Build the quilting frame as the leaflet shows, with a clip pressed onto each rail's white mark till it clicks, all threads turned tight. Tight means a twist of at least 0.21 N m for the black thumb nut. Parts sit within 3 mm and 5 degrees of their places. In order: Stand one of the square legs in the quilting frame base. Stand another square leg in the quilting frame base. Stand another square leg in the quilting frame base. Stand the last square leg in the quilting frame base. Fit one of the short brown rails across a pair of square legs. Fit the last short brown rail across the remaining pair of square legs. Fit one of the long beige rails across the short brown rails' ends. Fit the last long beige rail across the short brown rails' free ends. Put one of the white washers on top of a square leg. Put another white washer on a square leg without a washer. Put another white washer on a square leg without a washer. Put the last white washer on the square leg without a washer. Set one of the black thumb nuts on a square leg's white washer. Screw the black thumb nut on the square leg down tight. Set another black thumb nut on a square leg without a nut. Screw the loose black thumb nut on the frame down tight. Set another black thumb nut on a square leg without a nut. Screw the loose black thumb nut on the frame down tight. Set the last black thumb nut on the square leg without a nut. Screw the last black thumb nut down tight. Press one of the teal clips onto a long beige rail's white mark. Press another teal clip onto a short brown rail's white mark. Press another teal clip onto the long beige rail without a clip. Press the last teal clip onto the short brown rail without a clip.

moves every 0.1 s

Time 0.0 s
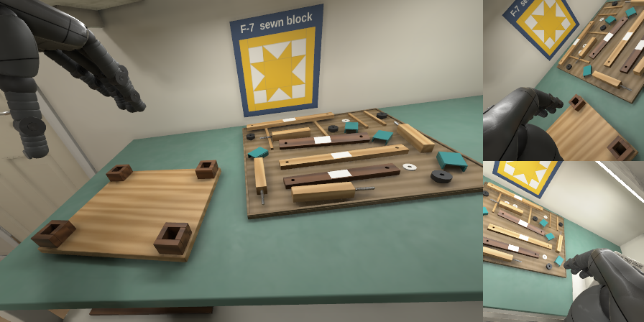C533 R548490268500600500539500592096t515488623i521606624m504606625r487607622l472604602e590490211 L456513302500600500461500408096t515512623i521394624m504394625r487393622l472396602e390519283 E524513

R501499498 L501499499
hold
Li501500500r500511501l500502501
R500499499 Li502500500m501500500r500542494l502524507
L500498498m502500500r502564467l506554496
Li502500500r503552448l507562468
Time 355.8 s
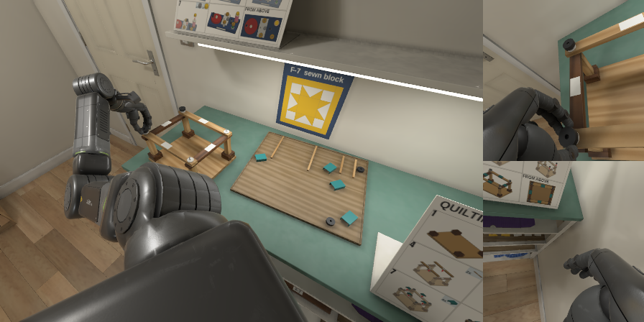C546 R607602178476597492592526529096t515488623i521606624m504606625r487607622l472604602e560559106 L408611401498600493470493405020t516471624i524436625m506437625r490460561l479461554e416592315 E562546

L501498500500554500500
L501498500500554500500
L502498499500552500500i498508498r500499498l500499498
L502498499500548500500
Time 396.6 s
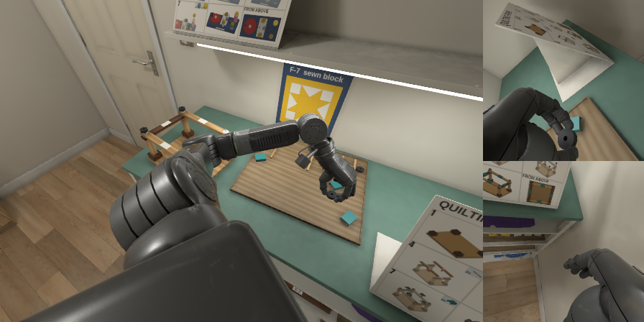C546 R606603178475597493592526529096t515488623i521606624m504606625r487607622l472604602e559559105 L568620334507600496415508553020t515473624i524438625m506437625r491459557l479460552e473595351 E562546

L483471529498480498500
L482476528498480498500
L481479528499481498500r500499499l500499499
L480482528500481498500
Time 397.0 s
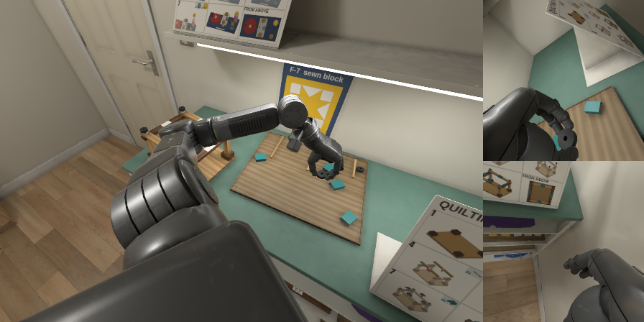C546 R606602178476597493592526529096t515488623i521606624m504606625r487607622l472604602e559559105 L560611345511599497405511527020t515473624i524438625m506437625r490458556l478458551e459585353 E562546

L480484528500480498500
L479485527500480498500e468469499
L480487526500481498500e472476496
L480488525500481499500e476492492
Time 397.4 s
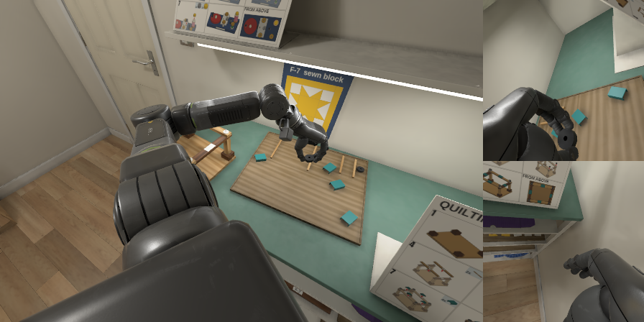C546 R607602178476597493592526529096t515488623i521606624m504606625r487607622l472604602e559559105 L552605356515599500401515500020t515473624i524438625m506437625r490458556l478458551e446574353 E562546

L479490524500481499500e482509488
L478490525500480500500
L477492526500480500500
L476493525500480501500
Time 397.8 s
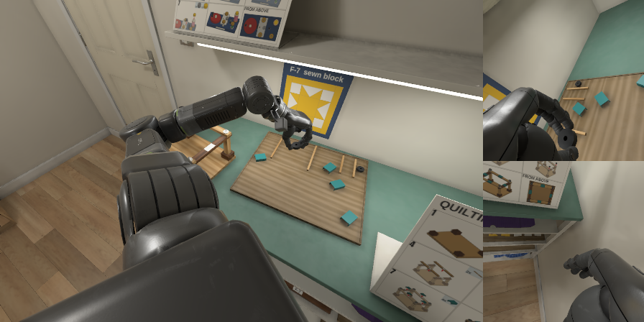C546 R607602178476597493592526529096t515488623i521606624m504606625r487607622l472604602e559559105 L544601365515599503404516476020t515473624i524438625m506437625r490458556l478458551e440579348 E562546

L476494524500480501500
L475494524500480502500
L475495523500480502500
L474497523500480502500
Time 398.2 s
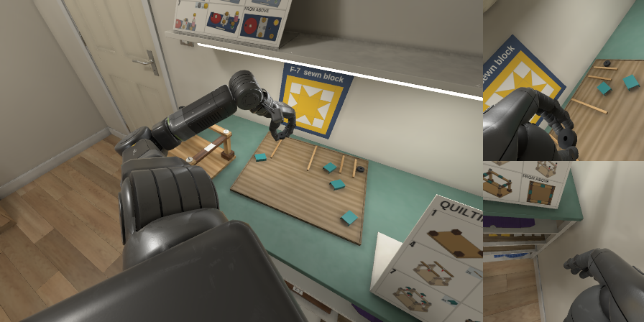C546 R607602178476597493592525529096t515488623i521606624m504606625r487607622l472604602e559559105 L532598376513599508416515447020t515473624i524438625m506437625r490458556l478458551e437585343 E562546

L474497523499480502500
L472498523499480502500
L472498522499480502500
L470500522498480502500
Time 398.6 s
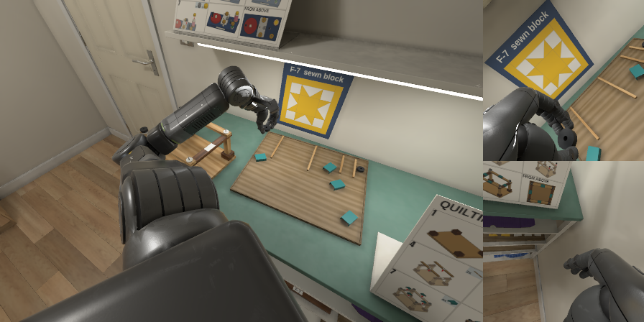C546 R607602178476597493592525529096t515488623i521606624m504606625r487607622l472604602e559559105 L522598384509599509431513429020t515473624i524438625m506437625r490458556l478458551e435588340 E562546

L469501522498480503500
L467502521497481503500e494501494
L466502520497481503500
L463504520497480502500
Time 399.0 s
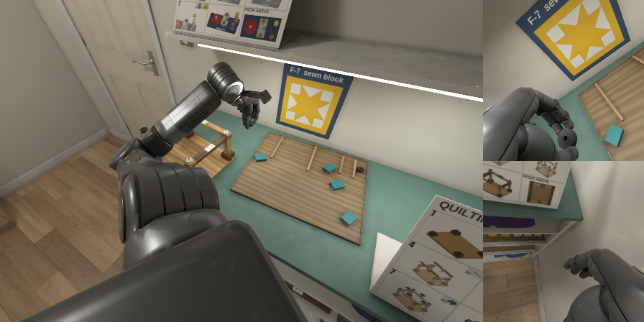C546 R607603178476597493592526529096t515488623i521606624m504606625r487607622l472604602e559559105 L507599394504600506456507411020t515473624i524438625m506437625r490458556l478458551e433590338 E562546

L461507520497480502500
L460510518496481502500
L460513516496483502500
L468517512496486502500
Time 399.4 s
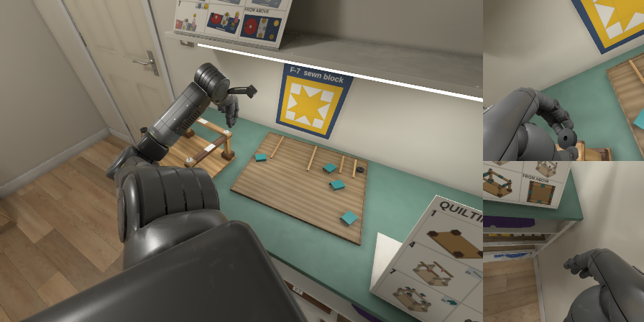C546 R607603178476597493592526529096t515488623i521606624m504606625r487607622l472604602e559559105 L492603400501600502478502403020t515473624i524438625m506437625r490458556l478458551e431593334 E562546

L478518507497490501500
L490511503499495501500
L497504501500498501500
hold
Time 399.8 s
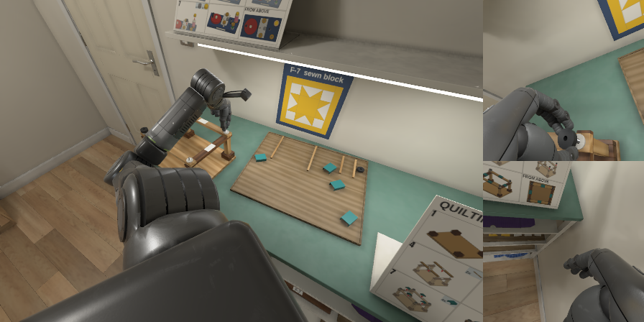C546 R607603178476597493592525529096t515488623i521606624m504606625r487607622l472604602e559559105 L486608402500600499487499401020t515473624i524438625m506437625r490458556l478458551e431595331 E562546

hold
hold
L502499500
L503499500
hold
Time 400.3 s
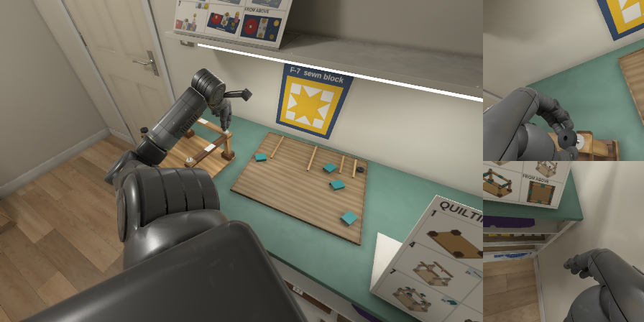C546 R607603178476597492592525529096t515488623i521606624m504606625r487607622l472604602e559559105 L486608402500600499487499401020t515473624i524438625m506437625r490458556l478458551e431595332 E562546

hold
hold
L503501500
L503502499501500501500
L503504499
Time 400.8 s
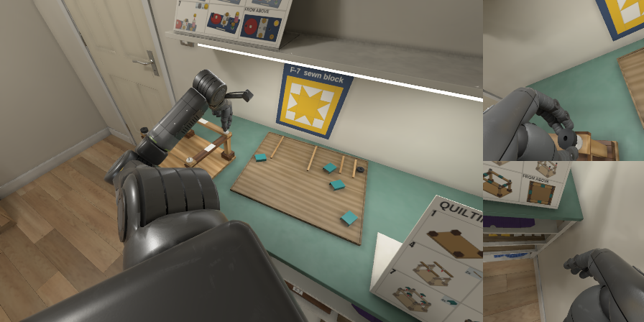C546 R607603178476597492592525529096t515488623i521606624m504606625r487607622l472604602e559559105 L487608402499600500487500401020t515473624i524438625m506437625r490458556l478458551e431595332 E562546

L502506500
L501506500e497500497
L501505500
hold
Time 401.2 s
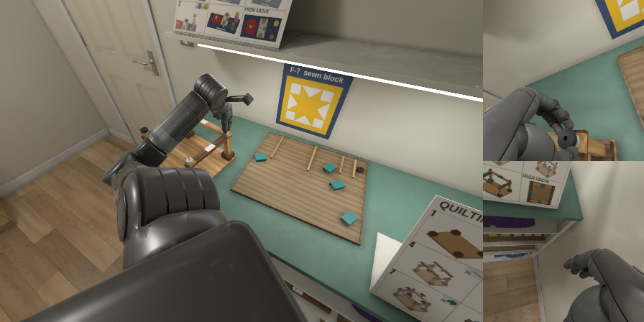C546 R607603178476597493592525529096t515488623i521606624m504606625r487607622l472604602e559559105 L487610402499600500487500401020t515473624i524438625m506437625r490458556l478458551e430595331 E562546

hold
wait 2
L501499500
L501500500500503500500
L501500500500521500500
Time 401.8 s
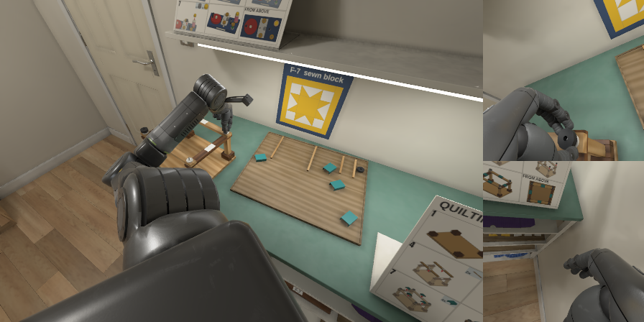C546 R607603178476597492592526529096t515488623i521606624m504606625r487607622l472604602e559559105 L487611402499600500486500401020t515473624i524438625m506437625r490458556l478458551e430595330 E562546

L501500500500540500500
L501500499500551500500t500487497i498507498r500499500
L501500500500554500500
L501500500500555500500
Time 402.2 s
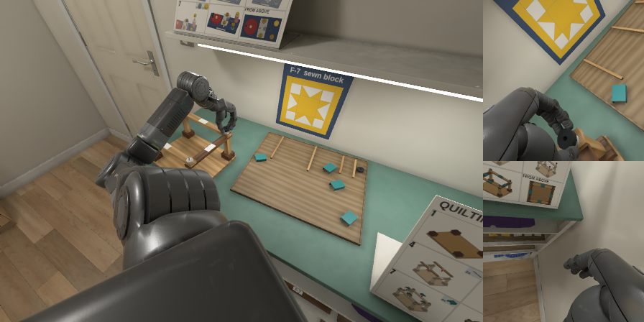C546 R607603178476597493592525529096t515488623i521606624m504606625r487607622l472604602e560559106 L487611402499600501424500435021t516473624i523438625m506437625r490457556l478458551e427594329 E562546

L500500500500554499500
L501500500500555499500
L501500500500555500500
L501500500500554500500
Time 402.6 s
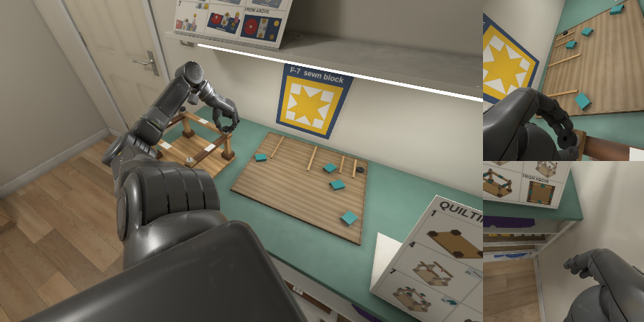C546 R607603178476597493592525529096t515488623i521606624m504606625r487607622l472604602e560559106 L487611401500600501400500506021t516473624i523438625m506437625r490457556l478458551e431585338 E562546

L501500500500555500500
L502500500500555500500e523453533
L501500500500551500500e523439532
L500499501500533500500t499486496
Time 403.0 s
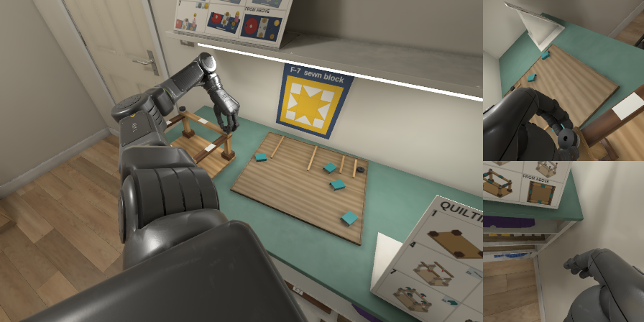C546 R607602178476597492592525529096t515488623i521606624m504606625r487607622l472604602e560559105 L487611401501600500424501565021t516473624i523438625m506437625r490457556l478458551e440567351 E562546

hold
hold
hold
hold
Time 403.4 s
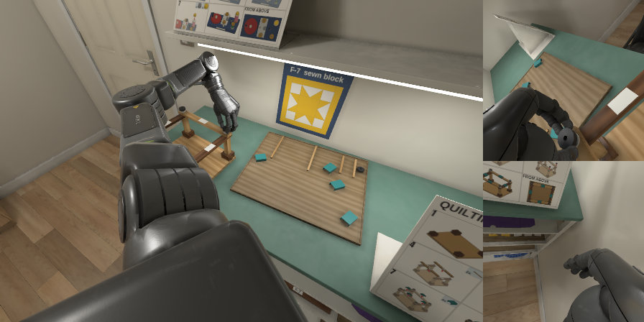C546 R607602178476597492592525529096t515488623i521606624m504606625r487607622l472604602e559559105 L486611401501600500432501573020t515472624i523437625m506436625r490457556l478458551e441562353 E562546

Lt499494498i500504499m500503499
L502499500501496501500t501500500i500500501m500501500
L503499500502480503500t500501500i500499500m500499500
L503499500502462505500t500501500i499498500m500498500
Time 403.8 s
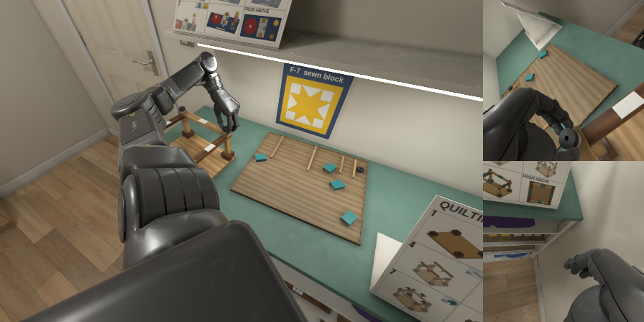C546 R607602178476597492592526529096t515488623i521606624m504606625r487607622l472604602e559559105 L487611401499600502420498560023t516475624i524436626m506436625r490457556l478458551e439566351 E562546

L501498500502449505500t500501500i500498499m500497500
L501498500501443503500t500502500i500497500m500497500e475537469
L501499500500440502500t501503500i500497500m500497500
L501499500499440501500t500502500i500496500m500497500r500501501l500501501
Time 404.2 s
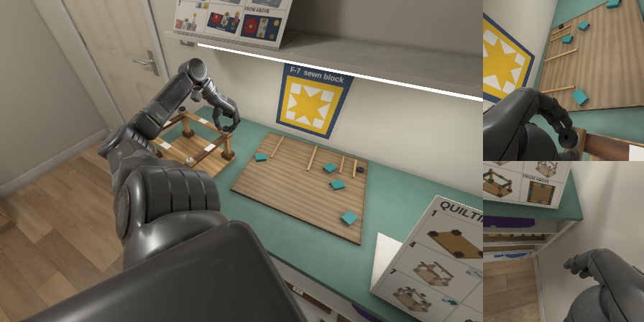C546 R607602178476597492592525529096t515488623i521606624m504606625r487607622l472604602e559559105 L486610402493600499401493485029t516477624i523432626m506432625r490457556l478458551e430581340 E562546

L502499500500440500500m500497500r500500503l500500503
L502499500500440500500t499500500r500501504l500501504
L502499500500440500500r500503504l501502506
L502500500500440500500r500502506
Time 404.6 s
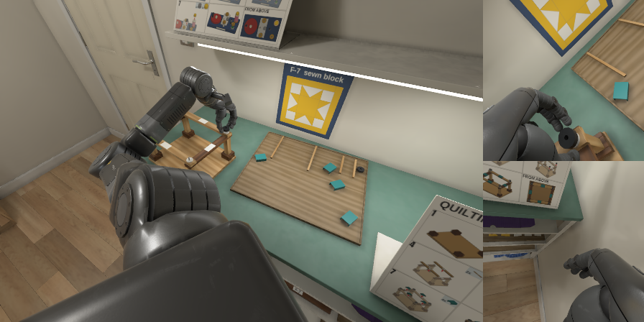C546 R607602178476597493592525529096t515488623i521606624m504606625r487607622l472604602e560559106 L486610402496600495436493423032t515477624i523430625m506430625r490459560l478459555e426588332 E562546

L501500500500439500500l500501502
L501499501500439500500l500500502
L501499501500439500500r500500502e516487524
L501500501499439501500
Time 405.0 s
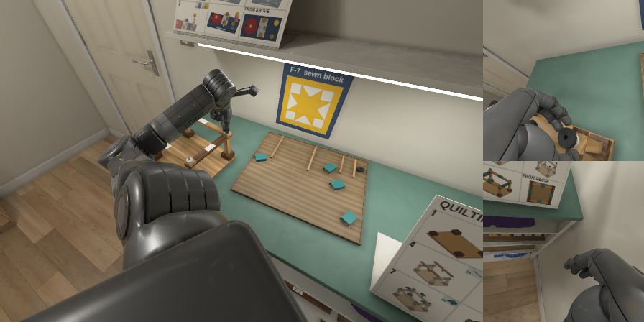C546 R607602178476597492592526529096t515488623i521606624m504606625r487607622l472604602e560559106 L487610401503600494526493404032t515477624i523430625m506430625r490460565l478460559e429586336 E562546

L500500500500454501500
L500499501500477501500l501501501
hold
L500499500
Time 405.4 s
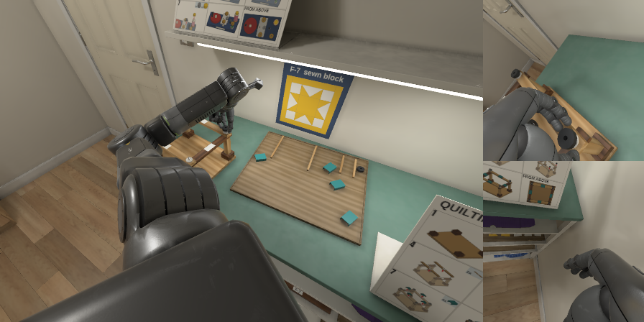C546 R607602178476597492592525529096t515488623i521606624m504606625r487607622l472604602e559559105 L486610402504600495554494416032t515477624i523430625m506430625r490460566l479461560e434583342 E562546

hold
Lt500497500i500503500m500503500
L502500500t500496500i500505500m500504500
L502500499500502500500t500496500i500505500m500504500
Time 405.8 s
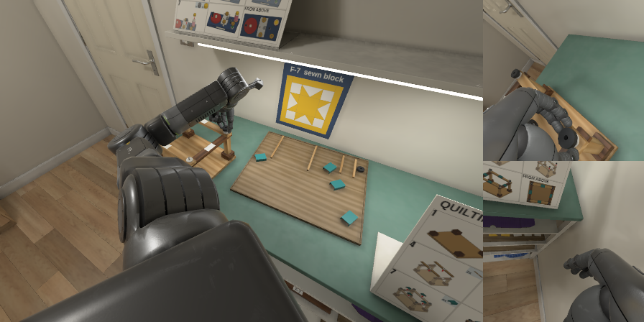C546 R607602178476597493592525529096t515488623i521606624m504606625r487607622l472604602e559559105 L486610402504600495554493416028t515475624i523432625m506432625r490460566l479461560e434582343 E562546

L501499499500504500500t500496500i500505500m501505500
L501499499500510500500t500496500i500505500m501505500
L501500499499529500500t500501500i500501500m501500500
L502500499499548500500t500495499i500503499m500502499l500500499e480512476
